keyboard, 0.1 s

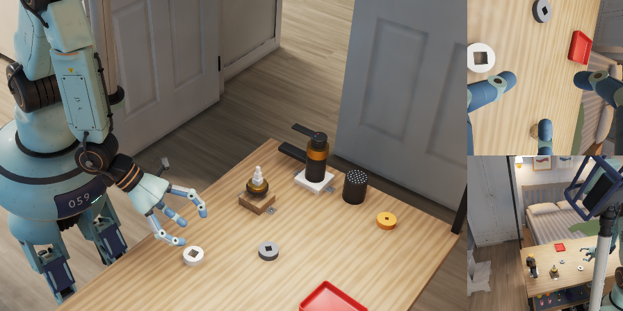R -100 932 890, 71 68 -17, 36 -57 -74, 69, tips 0 -43 146, 37 21 147, -36 21 147. Base. Camera 1084, 0 64 77, 100 0 0

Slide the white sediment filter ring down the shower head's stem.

> a4 f16 w10 i3 q1
